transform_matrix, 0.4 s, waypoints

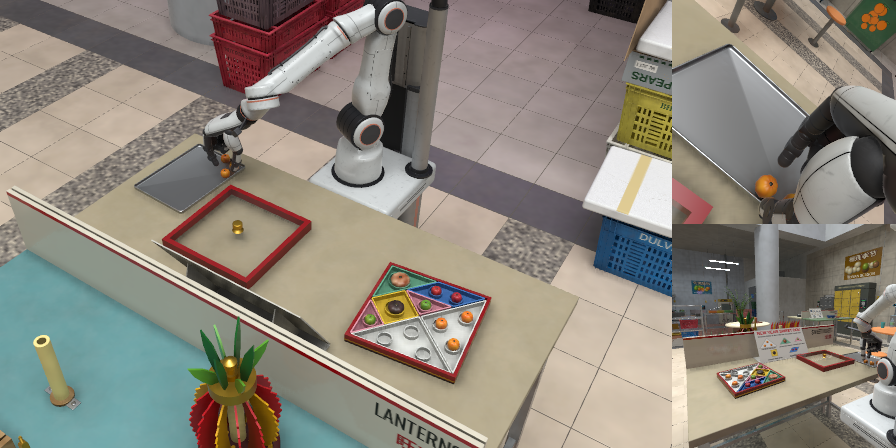R 380 -272 55, 0 0 -100, 13 -99 0, 24, tips 21 35 177, 22 99 179, 9 62 105, -14 58 94, -30 55 85. Base. Camera 1650 963 1348, -63 -41 -66, -56 83 2
matrix: 0.992 0.127 -0.003 0.380 0.127 -0.992 0.004 -0.272 -0.003 -0.004 -1.000 0.055; gripper: 0.024; thumb: 0.021 0.035 0.177; index: 0.022 0.099 0.179; middle: 0.009 0.062 0.105; ring: -0.014 0.058 0.094; little: -0.030 0.055 0.085
base: 0.000 0.000 0.000

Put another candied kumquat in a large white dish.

matrix: 0.992 0.127 -0.002 0.384 0.127 -0.992 0.003 -0.272 -0.001 -0.003 -1.000 0.034; gripper: 0.010; thumb: 0.021 0.044 0.177; index: 0.021 0.088 0.178; middle: 0.008 0.061 0.105
